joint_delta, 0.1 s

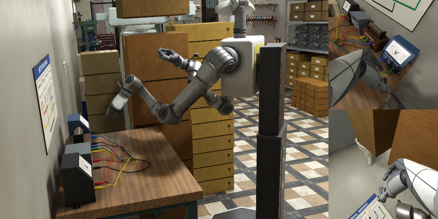R joints 19 12 -41 134 -38 -35 122, 500 20 460, 39 90 22, 78 -44 45, 12, tips 16 31 122, 18 71 124, 7 47 80, -11 43 71. L joints 41 6 -22 78 -19 -102 144, 770 204 138, 69 -7 -72, 21 -93 29, 12, tips 16 -31 122, 18 -71 124, 7 -47 80, -11 -44 72. Torso joints 796. Base. Camera -372 1701 656, 44 -86 -27, -89 -44 -6

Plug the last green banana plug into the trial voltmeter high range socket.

R500500500499500500500501t500500500i500500500m500500500r500500501 L491503486523491495479499t500500501i500501500m500500500r500500500 B500500500
